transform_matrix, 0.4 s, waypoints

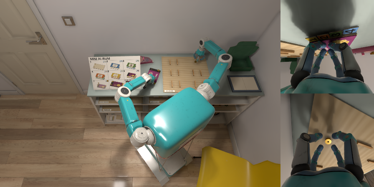R 408 -673 49, -1 -1 -100, -49 87 -1, 37, tips 0 -25 123, 25 0 123, 0 25 123, -25 0 123. L 488 -182 29, 24 -59 -77, 51 76 -41, 12, tips 0 13 123, 13 0 123, 0 -13 123, -12 0 123. Base. Camera -200 444 1327, 42 -29 -86, -59 -81 -1
right matrix: -0.870 -0.492 -0.009 0.408 -0.492 0.870 -0.012 -0.673 0.014 -0.006 -1.000 0.049; gripper: 0.037; thumb: 0.000 -0.025 0.123; index: 0.025 0.000 0.123; middle: 0.000 0.025 0.123; ring: -0.025 0.000 0.123
left matrix: -0.828 0.507 0.239 0.488 0.294 0.756 -0.585 -0.182 -0.478 -0.414 -0.775 0.029; gripper: 0.012; thumb: 0.000 0.013 0.123; index: 0.013 0.000 0.123; middle: 0.000 -0.013 0.123; ring: -0.012 0.000 0.123
base: 0.000 0.000 0.000

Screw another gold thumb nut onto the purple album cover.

right matrix: -0.863 -0.506 -0.008 0.409 -0.506 0.863 -0.009 -0.668 0.011 -0.004 -1.000 0.046
left matrix: -0.829 0.507 0.237 0.488 0.298 0.758 -0.581 -0.182 -0.474 -0.411 -0.779 0.024; gripper: 0.014; thumb: 0.000 0.015 0.124; index: 0.021 0.000 0.126; middle: 0.000 -0.013 0.124; ring: -0.013 0.000 0.123
